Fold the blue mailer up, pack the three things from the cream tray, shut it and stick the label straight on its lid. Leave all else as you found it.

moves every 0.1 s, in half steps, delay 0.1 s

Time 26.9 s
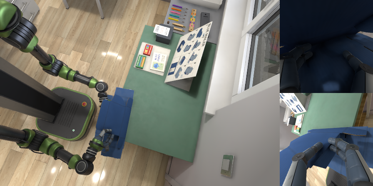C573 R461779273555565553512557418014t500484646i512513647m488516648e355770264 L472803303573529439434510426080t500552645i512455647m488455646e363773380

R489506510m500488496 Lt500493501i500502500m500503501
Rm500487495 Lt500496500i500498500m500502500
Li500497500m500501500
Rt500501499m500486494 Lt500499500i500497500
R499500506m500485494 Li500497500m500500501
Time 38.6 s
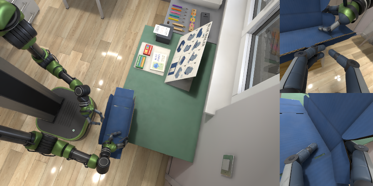C573 R480801271567547557574464443047t500467645i512532647m488531646e375761258 L443797293565550444435499424009t500514645i512489646m488488647e351772390

Rm500500501 L559482487506500506500i500496501
Rm500501501 L559490487506500506500
L557496488506500506500i500494502
L549502488506500506500
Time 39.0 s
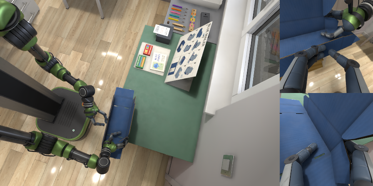C573 R480801271567547557574464443047t500467645i512532647m488532647e375761258 L450794291564553445435500424008t500514645i512490645m488488647e356773385

L540506492i500493502
L527506493m500498501
Li500495502m500496501
L503506499i500501500m500494502
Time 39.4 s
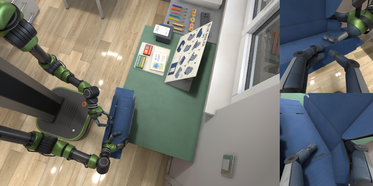C573 R480801271567547557574464443048t500467645i512532647m488532647e375761258 L456794290563556446435500424009t500514645i512484647m488492645e362773381

L492506502i500503499m500493503
L475506506498500496500i500504499m500491504
L459508510496500495500m500491504
Rm500499500 L447514514494500494500m500491503
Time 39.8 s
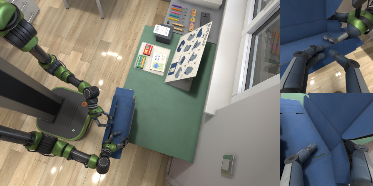C573 R480801271567547557574464443048t500467645i512532647m488532647e375761258 L455794290563556446435500424009t500514645i512486647m488490645e361773382

L438522516494500494500
Rm500499499 L435536519495500497500m500494502
L435550519497502498500i500502500m500496501
Ri500500499 L440558522497502501500m500497501
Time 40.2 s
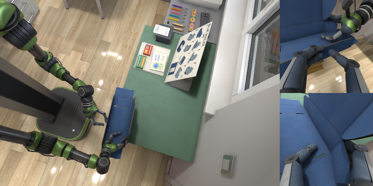C573 R480801271567547557574464443047t500467645i512532647m488532647e375761258 L446792292567548444435501424011t500514645i512488645m488484648e351772390

L450560524499502502500i500498503m500497501
Rt500473500 L467548520i500493506m500498501
L481532516i500488507m500498500
L492520514501500503500i500484508
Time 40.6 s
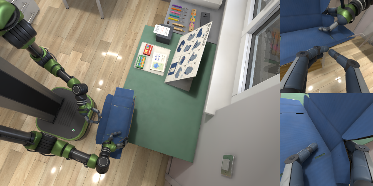C573 R480801271567547557574464443047t500468645i512532646m488532646e375761258 L437798296567547443435501424005t500514645i512498642m488485648e344770396

Rt500473500i500500501 Li500481508m500499500
Rm500500501 Li500479508
Li500478507m500502499
L506510501i500477507m500503499
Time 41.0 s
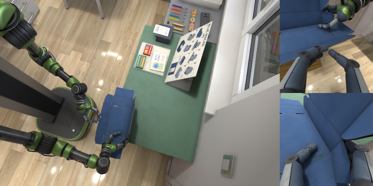C573 R480801271567547557573464443048t500467645i512532647m488532646e375761258 L436799297567547442435500424007t500514645i512496644m488484648e343770396

Rt500473500 Li500476507
Li500475507
Li500474507
Li500473506
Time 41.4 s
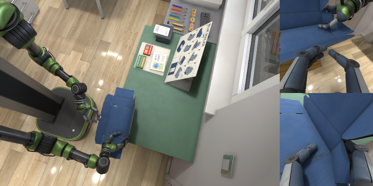C573 R480801271568547557573464443048t500467645i512532647m488532647e375761258 L435799297567547442435500424007t500514645i512493645m488486647e343770397

Li500472506
Li500471506
Li500471506
Rm500500499 Li500471506
Li500471506
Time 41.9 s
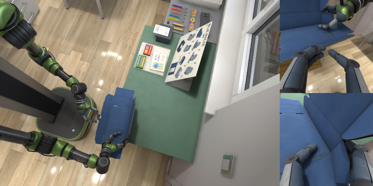C573 R480801271568547557573464442048t500467645i512532647m488532647e375761258 L435798297567547442435500424009t500514645i512489645m488486647e343770397

Li500471507
Li500471507
Li500470507
hold
Li500470507
Rm500500501 Li500470507
Ri500499499 Li500469507
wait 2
Rm500499500 L509512501i500469506
Rt500472500 L502510504i500468506
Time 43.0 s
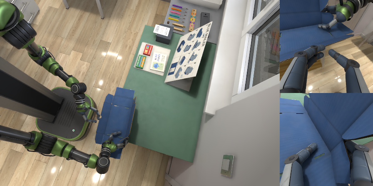C573 R480801271568547557573464442048t500467645i512532646m488533647e375761258 L435798297567546442434500424010t500514645i512488646m488486647e343769397

L494506506
L487502511
L485500510
L489500507i500491501
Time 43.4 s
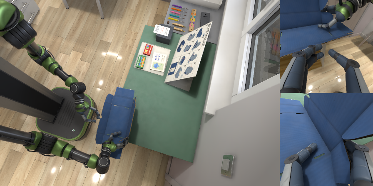C573 R480801271568547557573464443048t500467645i512532646m488532647e375761258 L433798298567547443435501424017t500514645i512474651m488486647e341769398

L491500504i500514498
Li500524495
Li500522495
Rm500499499
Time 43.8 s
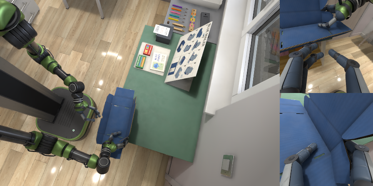C573 R480801271567547557574464443048t500467645i512532646m488532647e375761258 L431798299567547443435500424015t500514645i512477649m488486647e340768400

hold
Ri500500501 Li500503499
hold
hold
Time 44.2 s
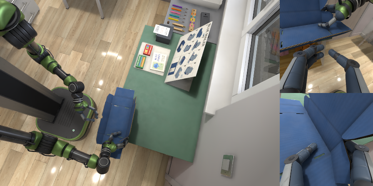C573 R480801271567547557574464443048t500467645i512532647m488532646e375761258 L431798299567547443435500424011t500514645i512486647m488486647e340768400

L504502500
L505504499
Ri500500499m500500501
hold
hold
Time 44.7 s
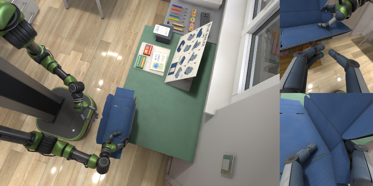C573 R480801271567547557574464443048t500467645i512532647m488532646e375761258 L432798299567547443435500424010t500514645i512487646m488486647e340768400

L504502498
L505504496
L510508492502500504500
Ri500499500 L515514483505500508500
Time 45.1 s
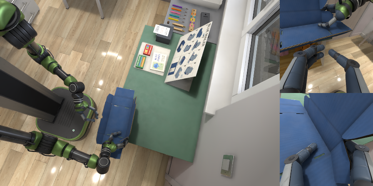C573 R480801271567547557574464443048t500467645i512532646m488532647e375761258 L432798299567548443435500424010t500514645i512487646m488486647e340768399

Rm500499500 L521518477508502510500
L524518472510502511500
L526516473510502511500
L526508476510500511500
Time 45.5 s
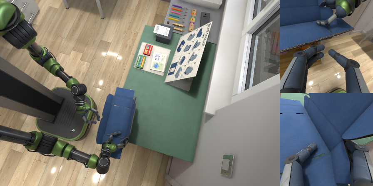C573 R480801271567547557574464443048t500467645i512532646m488532647e375761258 L435801295564554445434500425010t500514645i512487646m488486647e346770395

L526498481511500509500
L529486487514498508500
L531478491515496509500
Rt500473500 L536474491517496510500
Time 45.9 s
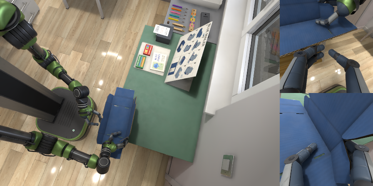C573 R480801271567547557574464443048t500467645i512532646m488532647e375761258 L438800293561559448434501425010t500514645i512487646m488486647e350772392

Rm500499499 L540476492520494510500
Ri500499501 L543482491520494510500
L546486490520494510500
L546492490520496510500i500499501
